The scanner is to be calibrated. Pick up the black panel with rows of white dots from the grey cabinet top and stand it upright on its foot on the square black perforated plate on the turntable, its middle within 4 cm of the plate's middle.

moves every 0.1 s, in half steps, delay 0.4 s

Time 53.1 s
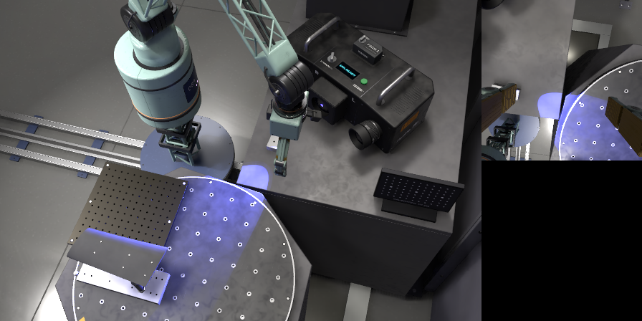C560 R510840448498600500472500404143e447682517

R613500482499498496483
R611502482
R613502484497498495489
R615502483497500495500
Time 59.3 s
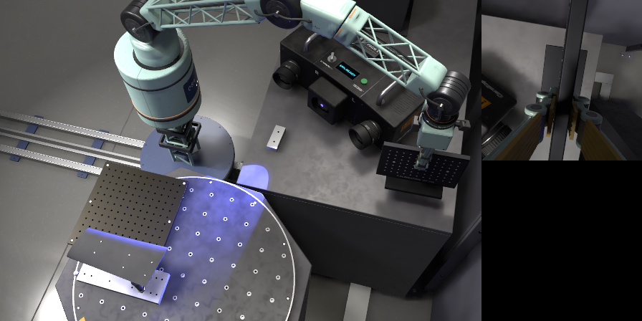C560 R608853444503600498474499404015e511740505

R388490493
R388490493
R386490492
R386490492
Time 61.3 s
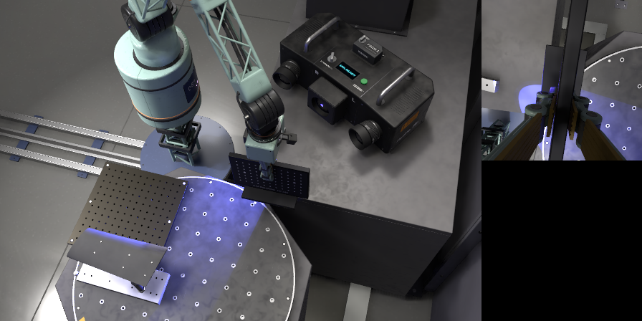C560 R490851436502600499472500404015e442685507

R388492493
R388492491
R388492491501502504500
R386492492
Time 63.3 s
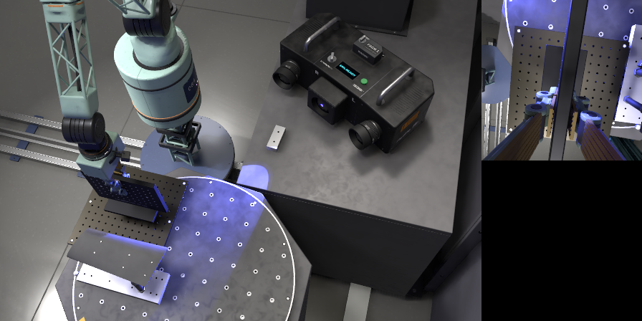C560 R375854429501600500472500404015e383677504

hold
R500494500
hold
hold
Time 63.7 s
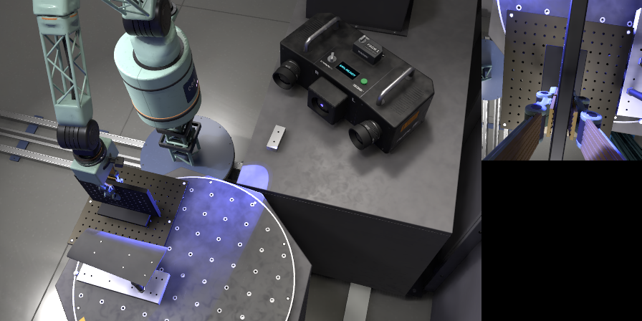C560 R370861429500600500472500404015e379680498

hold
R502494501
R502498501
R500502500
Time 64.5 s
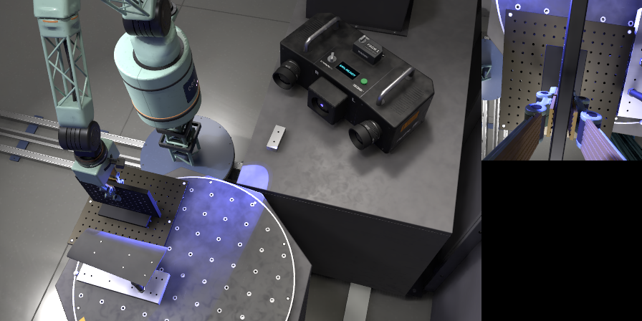C560 R370862429500600500472500404015e379681497

R499504502
R499504502
R500502500
R500492500
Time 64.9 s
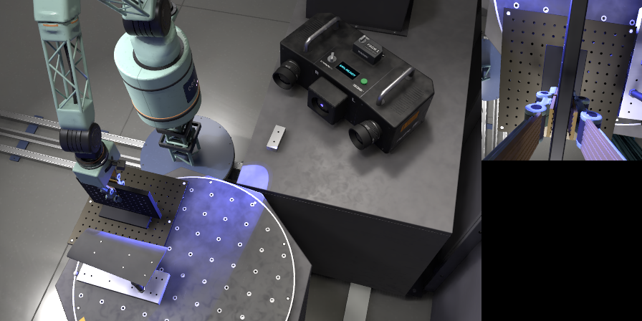C560 R370864428500600500472499404015e379682495

hold
hold
hold
hold
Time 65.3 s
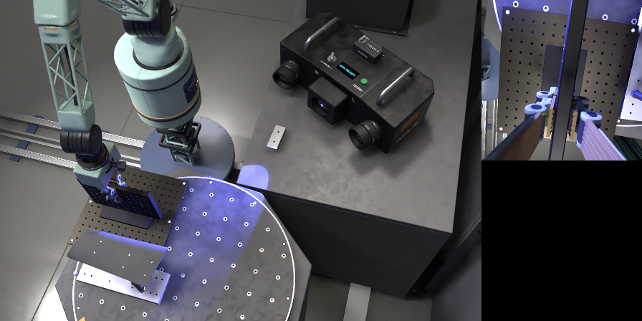C560 R370866429500600500472500404016e379683494

hold
R500492500500500500529
R500500500
hold
hold
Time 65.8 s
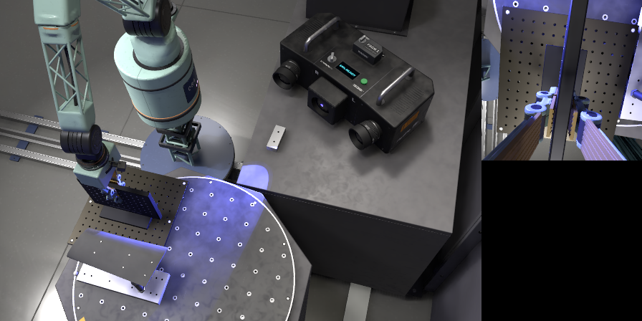C560 R370866429500600500472500404015e379683494

hold
hold
R499500502500500500540
R499492502500500500540
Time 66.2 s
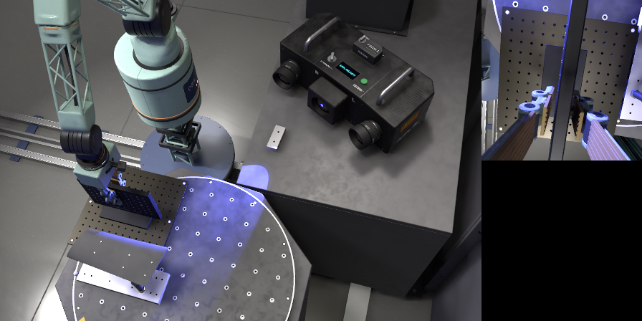C560 R370866428500600500472500404036e379683494

R500476500500500500536
R500452500
R500428500
R500408500
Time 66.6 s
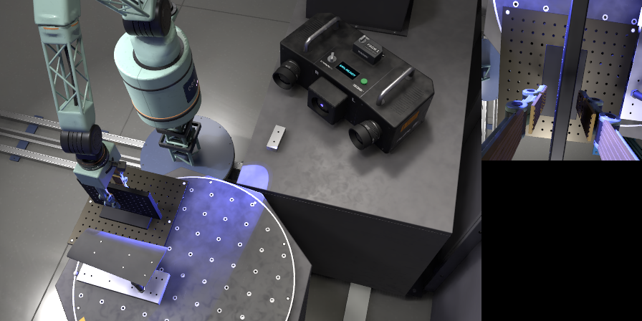C560 R370866429500600500472500404061e379683494

R500396500
R500396500
R502404501
R500426500
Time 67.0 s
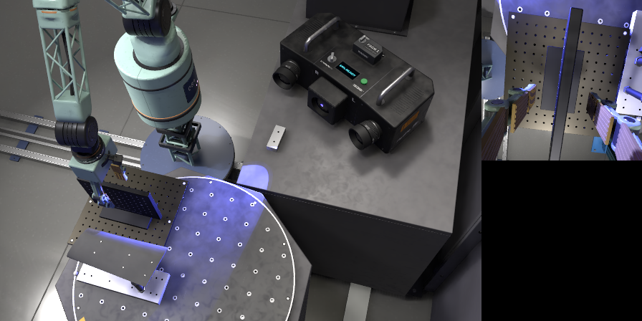C560 R370854429500600499472499404090e380679501

R500450500
R500472500
R501490498
hold
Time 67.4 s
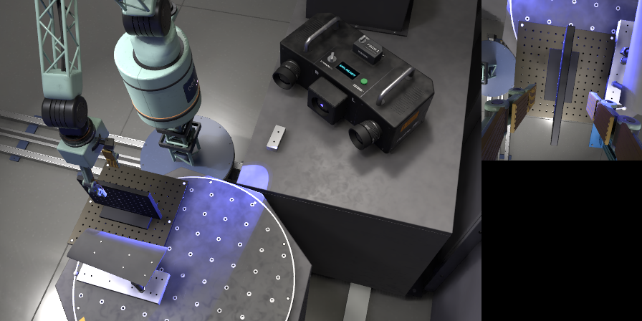C560 R370833429500600499472499404090e382671516

hold
hold
hold
hold
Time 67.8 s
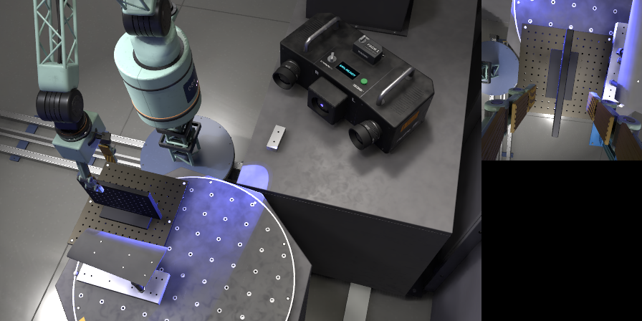C560 R370828429500600499472499404090e382669520

hold
hold
hold
hold
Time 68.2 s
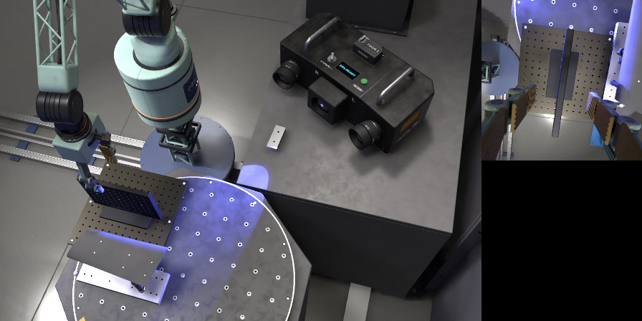C560 R370828429500600500472500404090e382670520

hold
hold
hold
hold
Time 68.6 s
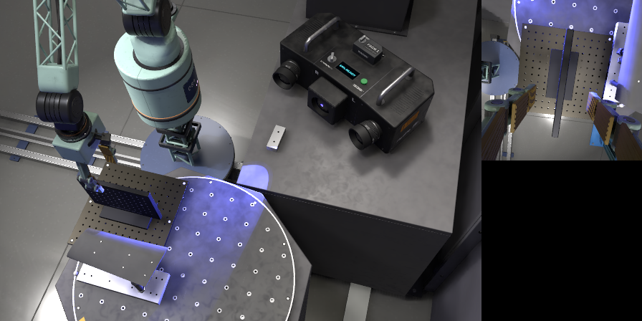C560 R370828429500600500472500404090e382670520

done
